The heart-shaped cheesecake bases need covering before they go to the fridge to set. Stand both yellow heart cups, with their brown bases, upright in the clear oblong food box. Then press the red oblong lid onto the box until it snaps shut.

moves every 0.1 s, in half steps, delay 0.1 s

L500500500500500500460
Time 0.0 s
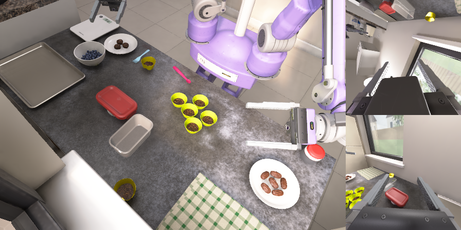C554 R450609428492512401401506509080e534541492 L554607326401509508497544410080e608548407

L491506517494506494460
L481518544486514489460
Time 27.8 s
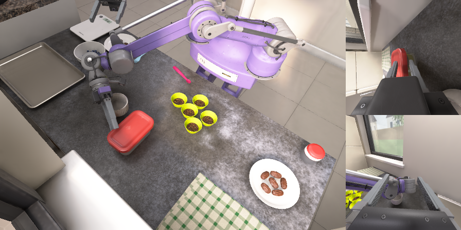C554 R450609428492512401401506509080e534541492 L463666354536548420457585532032e535600423

L494476514
L494462514
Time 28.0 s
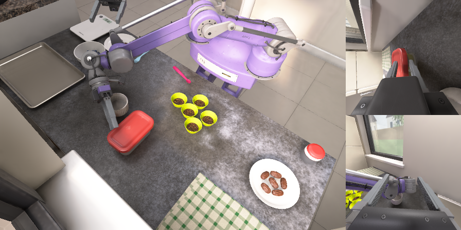C554 R450609428492512401401506509080e534541492 L462665355536548420457585532032e535600424

L499458510506500503468
L508464503513500507500
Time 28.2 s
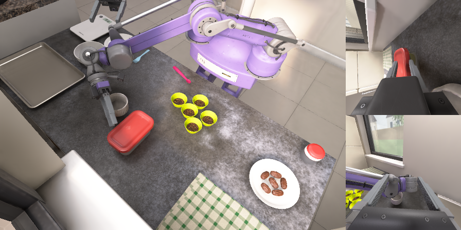C554 R450609428492512401401506509080e534541491 L462661357536548420457585532032e535598425

L518476496520500509500
L526490492527500510500
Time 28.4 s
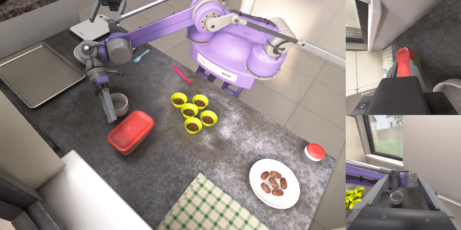C554 R450609428492512401401506509080e534541491 L462657357535553422455582535030e538593424

L530498490530500513500
L533502490531500514500
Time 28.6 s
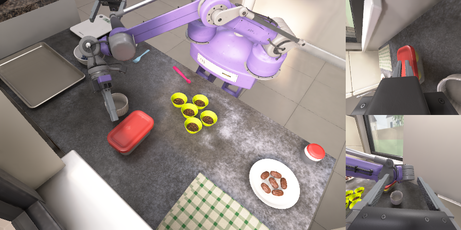C554 R450609428492512401401506509080e534541492 L465656356533561428452576543001e541586423

L535506490531500514500
L540512489531500514500
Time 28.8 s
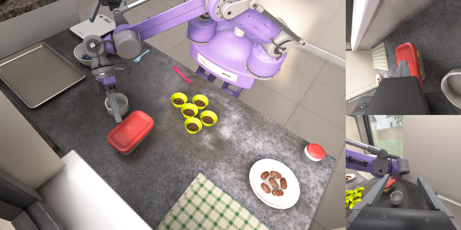C554 R450609428492512401401506509080e534541491 L469656355529571436448568552000e546580421

L537518489530500513500
L528522492521500510500
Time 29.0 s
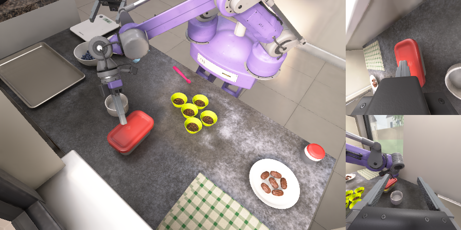C554 R450609428492512401401506508080e534541491 L473657354525579445445559559000e551574418

L518526496514500506500
L509528497
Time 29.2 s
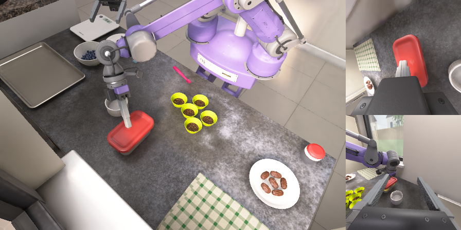C554 R450609428492512401401506508080e534541492 L476660353522585452443551564000e554571417

L501526499
L500522500
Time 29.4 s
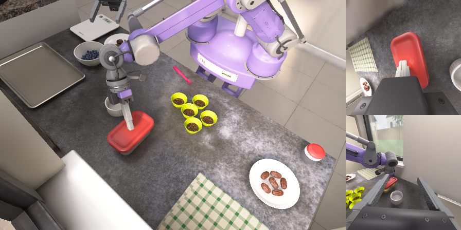C554 R450609428492512401401506509080e534541492 L477663353521586454442549566000e554571416

L500516500
L500516500
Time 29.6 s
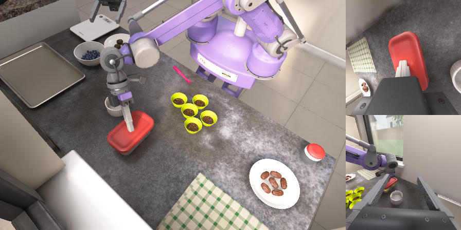C554 R450609428492512401401506509080e534541491 L477665353521586454442549566000e554572416

L500516500
L500514500
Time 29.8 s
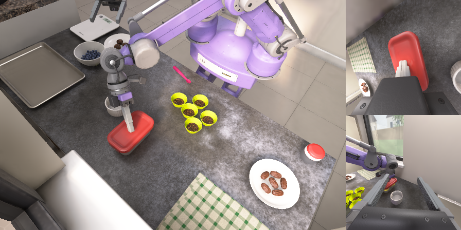C554 R450609428492512401401506509080e534541492 L477665353521586454442549565000e553572415

hold
hold
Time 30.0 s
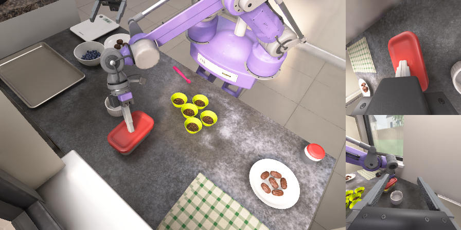C554 R450609429492512401401506509080e534541492 L477666353521586454442549565000e553572416

L500494503
L499476507500500500540
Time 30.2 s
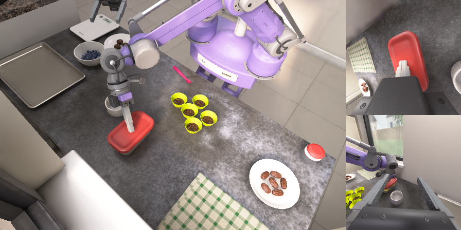C554 R450609429492512401401506509080e534541492 L478666353521586454442549565000e553572416

L500458511500500500540
L501444518500500500540
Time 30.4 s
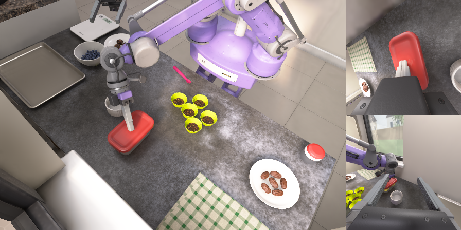C554 R450609428492512401401506509080e534541492 L477663354521586454442549565000e554571416

L504436524500500500540
L505430528500500500540
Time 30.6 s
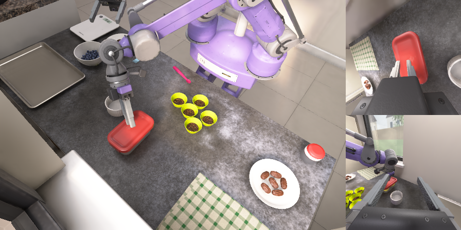C554 R450609428492512401401506509080e534541492 L478657355521586454442549566025e556569417

L505430528500500500540
L505432528
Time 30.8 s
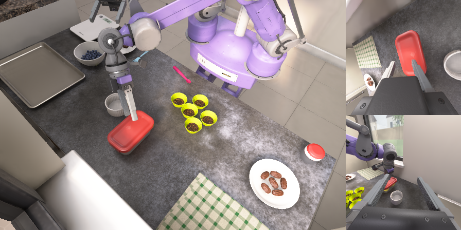C554 R450609428492512401401506509080e534541492 L478650359521586454442549566054e559565419

L504442524
L501454518
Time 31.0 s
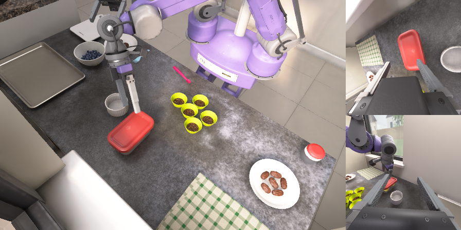C554 R450609428492512401401506509080e534541492 L479642362521586454442549566079e561562421

L501474510
hold
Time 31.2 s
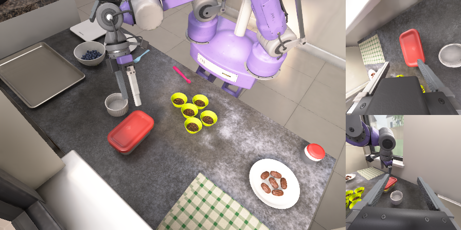C554 R450609428492512401401506509080e534541492 L479637364521586454442549566079e563560423

L500500500
hold
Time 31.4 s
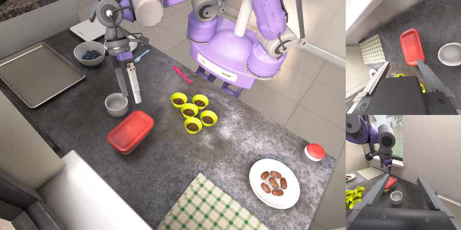C554 R450609428492512401401506509080e534541492 L479636364521586454442549566079e563560423

hold
hold
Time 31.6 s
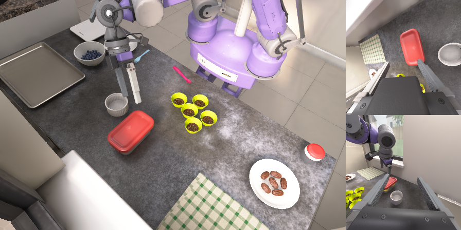C554 R450609428492512401401506509080e534541492 L479636364521586454442549566079e563560423

hold
hold
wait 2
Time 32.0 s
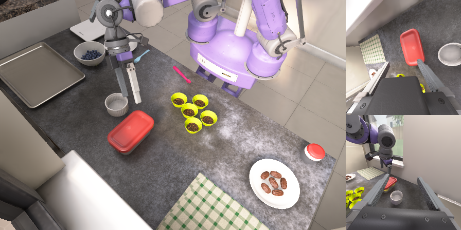C554 R450609428492512401401506509080e534541492 L479636364521586454442549566079e563560423

hold
hold
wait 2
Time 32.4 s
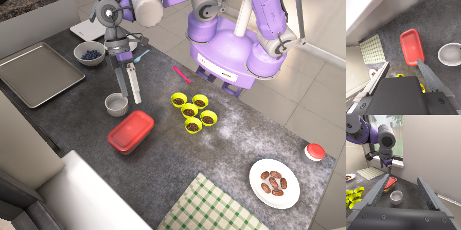C554 R450609428492512401401506509080e534541492 L479636364521586454442549566079e563560423

hold
hold
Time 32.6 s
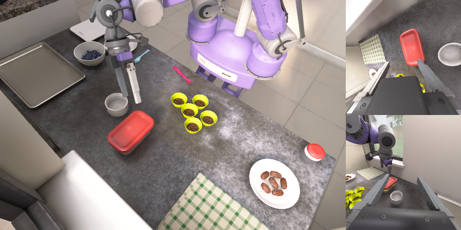C554 R450609428492512401401506509080e534541492 L479636364521586454442549566079e563560423

hold
hold
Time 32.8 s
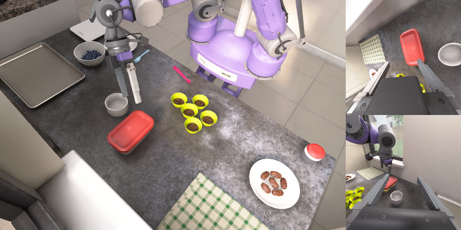C554 R450609428492512401401506509080e534541492 L479636364521586454442549566079e563560423

done
